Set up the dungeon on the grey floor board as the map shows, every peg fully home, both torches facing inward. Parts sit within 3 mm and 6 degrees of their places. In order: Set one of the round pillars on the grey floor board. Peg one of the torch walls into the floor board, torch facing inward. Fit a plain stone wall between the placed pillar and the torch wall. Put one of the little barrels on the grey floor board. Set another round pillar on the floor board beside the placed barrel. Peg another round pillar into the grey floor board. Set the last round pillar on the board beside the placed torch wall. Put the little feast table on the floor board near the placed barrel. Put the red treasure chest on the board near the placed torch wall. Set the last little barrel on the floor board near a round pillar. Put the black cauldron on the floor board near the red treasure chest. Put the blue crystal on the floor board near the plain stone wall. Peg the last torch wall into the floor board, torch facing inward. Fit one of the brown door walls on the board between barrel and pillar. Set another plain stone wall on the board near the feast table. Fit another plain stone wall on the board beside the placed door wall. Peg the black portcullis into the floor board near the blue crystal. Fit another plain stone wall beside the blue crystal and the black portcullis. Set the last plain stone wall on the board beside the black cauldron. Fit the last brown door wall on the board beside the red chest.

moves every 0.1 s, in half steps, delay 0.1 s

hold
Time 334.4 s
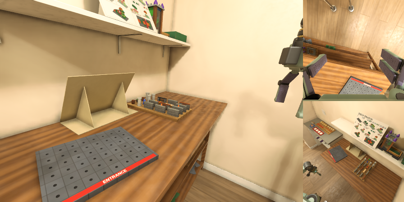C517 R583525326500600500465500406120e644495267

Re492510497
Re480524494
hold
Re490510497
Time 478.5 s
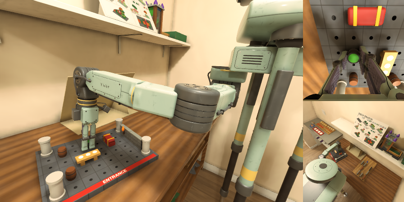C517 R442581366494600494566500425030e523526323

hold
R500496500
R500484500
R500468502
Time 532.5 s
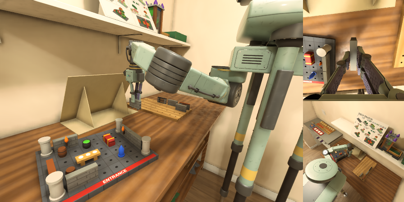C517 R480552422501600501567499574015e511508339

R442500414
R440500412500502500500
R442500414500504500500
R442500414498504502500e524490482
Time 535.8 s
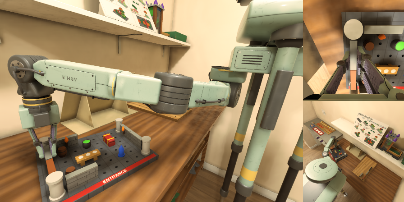C517 R423574342500600500576500566015e512521334

hold
R500508500500500500510
R500508500500500500508
hold
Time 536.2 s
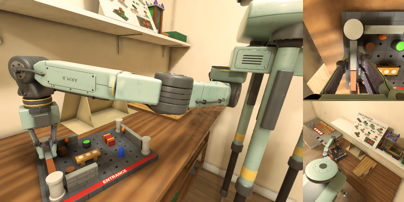C517 R423574342500600500576500566018e512521334

hold
R500490502
R500478502
R507462509
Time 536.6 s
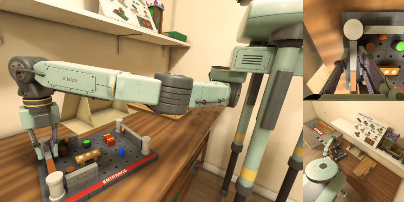C517 R423574342500600500576500566023e512521334

R518448522500498500500
R534450541
R554464563500496500500
R567482578502496500503
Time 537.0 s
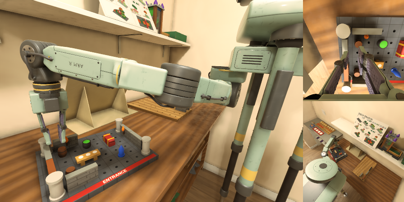C517 R428564349500600500575501566023e515516332

R571494585502496498500
R571500585
R570500587500496498500
R570500587
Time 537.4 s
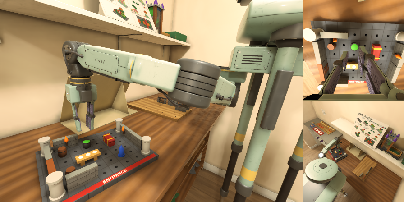C517 R444562368499600500573501568026e522513326

R566500586502498498500
R566502590502496498500
R564502588e491498507
R566500590502496498500
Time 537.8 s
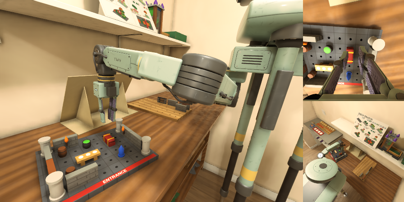C517 R459562387499600499571501570026e524511325

R564500590
R560500590502498498500
R560502592502496498500
R558500594
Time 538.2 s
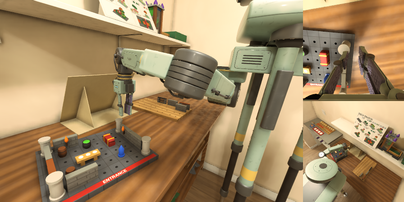C517 R473562406500600500569500572026e521509328

R557500596500496500500
R553500595
R553500595502498498500
R553500597502496498500
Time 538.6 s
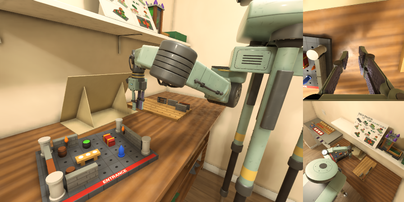C517 R486562427499600499567501574026e512504339

R549500595
R547500597502498500500
R545500599502496500500e452510588
R545500601e449526596
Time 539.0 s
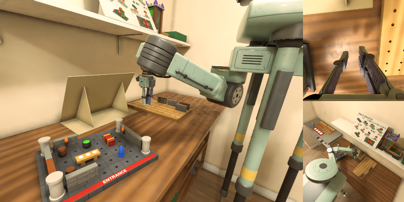C517 R497562448499600500565501576026e503500356

R543500600500498498500e461512601
R543500600500496498500e472496604
R541500600502496500500
R539500600
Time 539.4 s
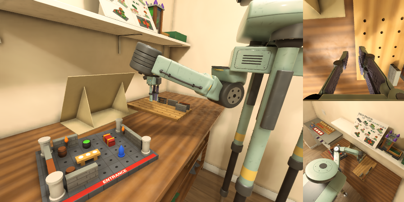C517 R507562471500600499563500577026e494502379

R537500600502498500500
R537500602502496500500
R537500604502496500500
R537500604500496500500
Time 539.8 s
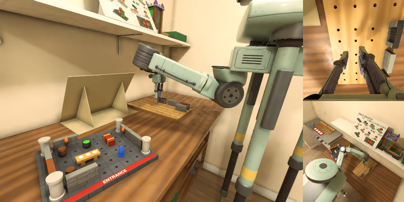C517 R515562493500600500561500579026e494500402

R535502602
R531504595502498500500
R525508579
R519510560502498500500
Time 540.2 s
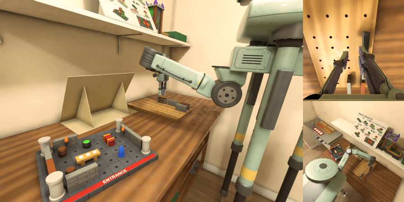C517 R523563515500600499560501580026e499501426

R511514535
R504510518
R499504506
hold
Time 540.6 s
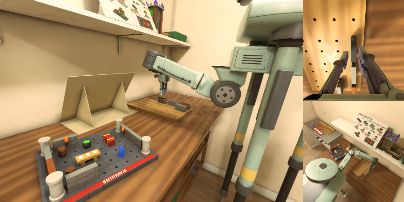C517 R526565522500600499559500581026e502503435

hold
R500514500
R500530500
R500542500
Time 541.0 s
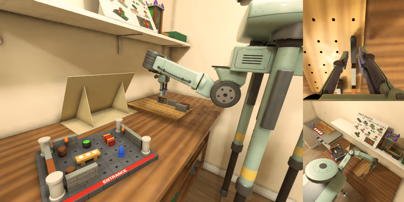C517 R526567522500600500559500581026e502504435

R500544500
R500532500
R500518500
hold
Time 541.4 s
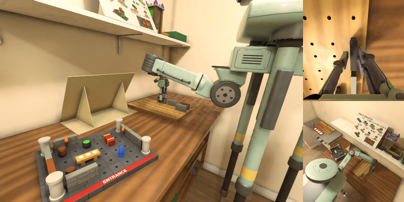C517 R526575522500600500559500581026e501508435

hold
R500500500500500500474
hold
hold
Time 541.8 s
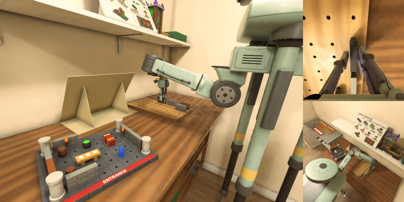C517 R526576522500600500559500580022e501508435

hold
hold
hold
hold
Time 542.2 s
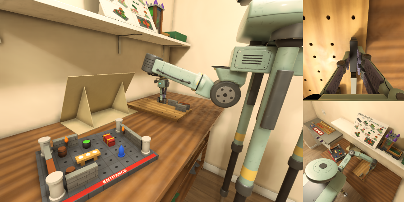C517 R526576522500600500559500580015e501508435

hold
hold
hold
R500484500
R500468500
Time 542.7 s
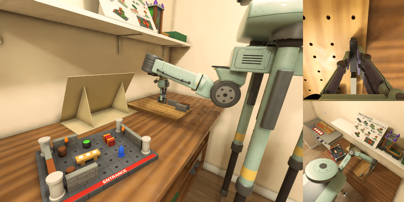C517 R526576522500600500559500580014e501508435

R498444496502494502500
R497428488500488500500
R490424461498484500500e496466461
R480430434500480500500e480482436
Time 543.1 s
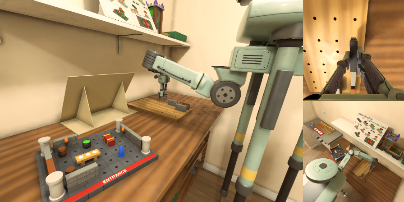C517 R525564521500600500556500583014e502502433

R474454413500480500500e469500419
R471478401498478500500e471500405
R470494393498478498500
R470500393498478498500
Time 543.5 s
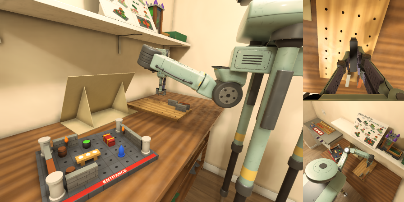C517 R520554503499600501542500591014e496500416

R470502393498478500500
R470502391498478500500
R470502391498478500500
R470500395498478498500
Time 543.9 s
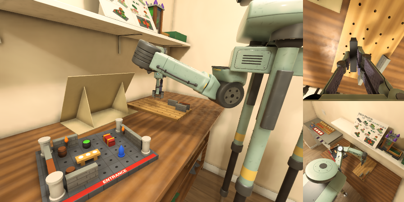C517 R513554479499600501527499596014e494498391

R470502395498478498500e520508391
R470502391498478500500e526514390
R470500393498478500500
R470500393498478500500
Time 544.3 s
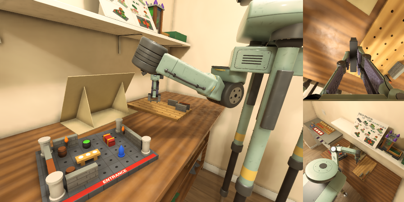C517 R506554456500600501510500599014e499500366

R470500393498478500500
R470502393498480500500
R470502393500480500500e569510406
R470500395500478500500e572506418
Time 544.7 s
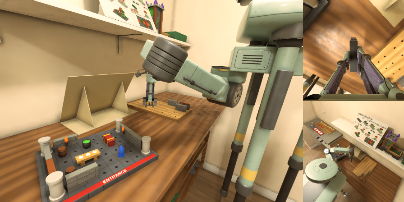C517 R499554432499600500494500600014e510503343

R470500393498478500500
R470500395498478500500
R469500397498478500500
R470500395500480500500
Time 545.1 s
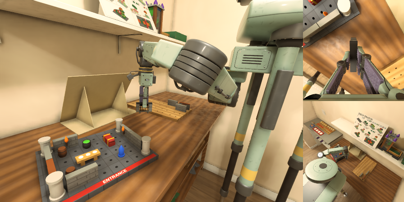C517 R493554409500600500477500597014e526506326

R470500393500478500500
R470500395498478500500
R470500395498478500500e559500473
R470500393498478500500e556498477
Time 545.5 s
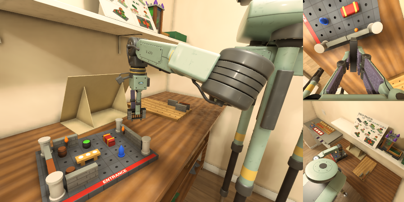C517 R486554386500600501462499592014e540510315

R469500397498480500500
R470500395498480502500e545490488
R470502395498478502500e545474494
R470502395500478502500e533484495
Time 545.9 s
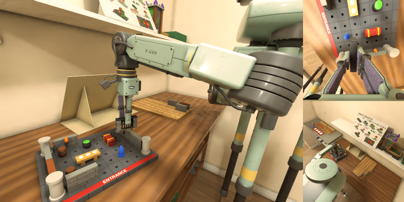C517 R479554362500600500447500585014e551509311

R474506413500482500500
R480510432498486500500
R486512455498490502500
R491512471
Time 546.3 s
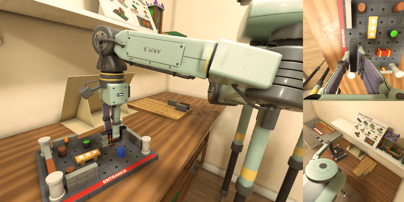C517 R473555343500600500436500576014e556508310

R495508487
hold
hold
hold
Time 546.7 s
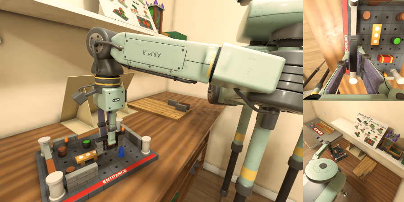C517 R472557339500600500434500575014e557509309

R500514502
R500532500
R500550500
R500560500
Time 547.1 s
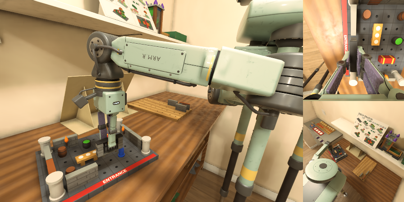C517 R472560339500600500434500575014e557510309

R500556500
R500542500
R502530502
R500522500
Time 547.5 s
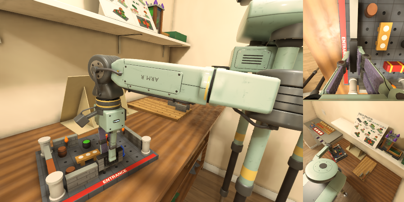C517 R472572339500600500434500575014e557516308

R500518500
R500514500
R500506500
R500504500
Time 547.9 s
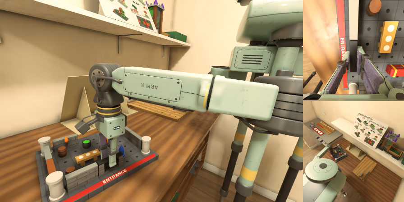C517 R472576339500600500434500575014e557518308

hold
hold
R500504500500500500510
R500504500500500500509
hold
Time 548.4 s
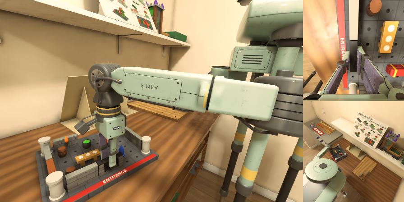C517 R472576339500600500434500575016e557518308

hold
hold
hold
R500492500
R500478500
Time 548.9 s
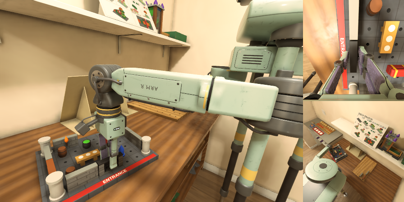C517 R472576339500600500434500575023e557518308

R502460504500502500500
R505442513500506500500
R515442536500512500500
R530460569500520500500
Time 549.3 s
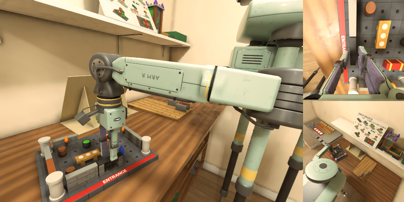C517 R473568340500600500436500576023e557514308

R540480590500524500503
R543494596500524498500e487496505
R543500598500524498500e479500506
R543500600500526500500
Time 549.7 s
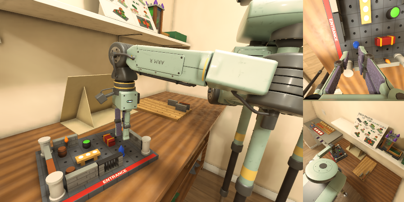C517 R481562358500600499449500586023e557510309

R545500601502526500500
R547502599502524498500
R546502595502524498500
R545500597502526498500
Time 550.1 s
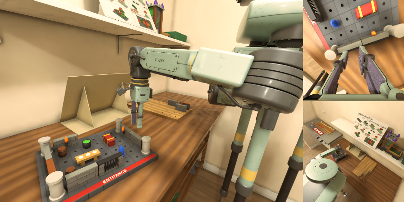C517 R491562379499600499466500594026e550508312

R547500597500524498500
R547500595500524500500
R551500595502526500500
R551500595502526498500e430486544
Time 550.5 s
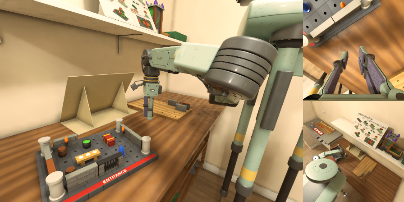C517 R501562400499600499485501599026e538504318

R553500595502524498500e422486557
R554502593502524498500
R556502592502526500500e417498577
R556500592502524500500e412512586
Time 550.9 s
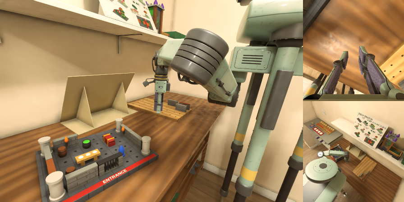C517 R513562421500600499504501600026e522499331

R556500592502524498500e421500597
R558500592500526498500e423502611
R558500588500524500500e429514618
R560500588502524498500e445506621
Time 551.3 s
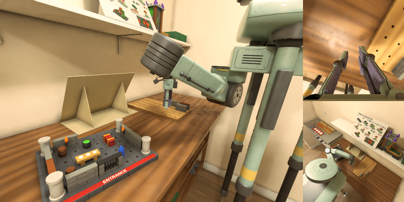C517 R526562441499600499523501597026e504500354

R560500586502524498500e463492623
R560500586502524500500e464514629
R564502588502526500500e471520636
R562504586500524498500e492500628
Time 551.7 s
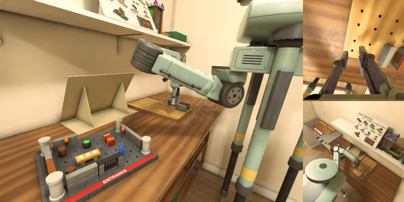C517 R540562460499600500541501591026e494501383

R557504578502522498500e506494611
R548506567502520500500e509498593
R534510547502514500500
R521512530502508500500
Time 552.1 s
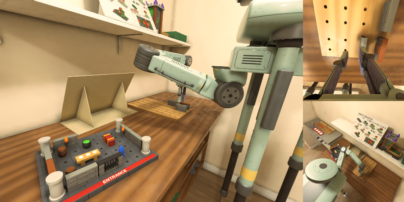C517 R553563477500600499556501583026e494501408

R511510515502504500500
R503504506
hold
hold
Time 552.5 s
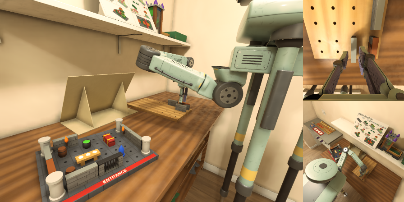C517 R556565481499600500559500581026e496501414

hold
R500514500
R500530500
R500540500
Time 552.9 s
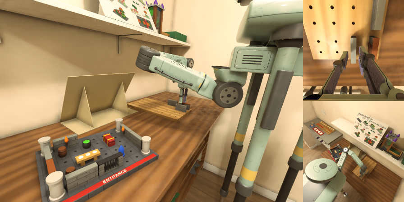C517 R556567481500600500559500581026e495502414

R500542500
R500530498
R500516498
R500506500
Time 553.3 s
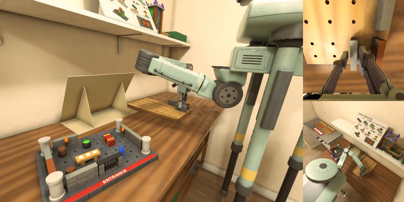C517 R556575481500600500559500581026e495505416

hold
hold
R500500500500500500474
hold
hold
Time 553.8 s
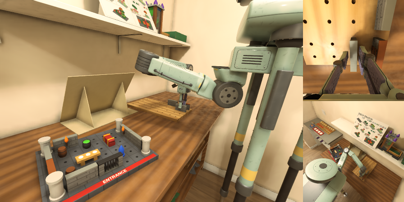C517 R556575481500600500559500581026e495505416

hold
hold
hold
hold
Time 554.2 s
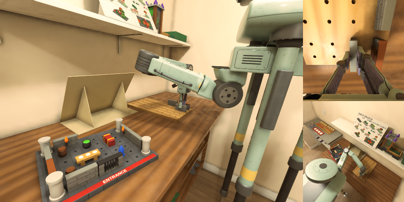C517 R556576481500600500559500581015e495505416

hold
hold
hold
R500486500
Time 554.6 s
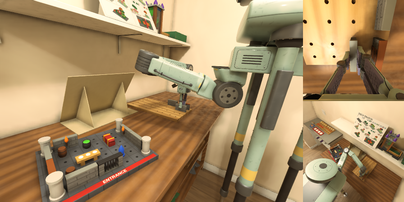C517 R556576481500600500559500581014e495505416

R500470500
R498446498500494500500
R495430491500488500500
R485424468500480500500e500478456
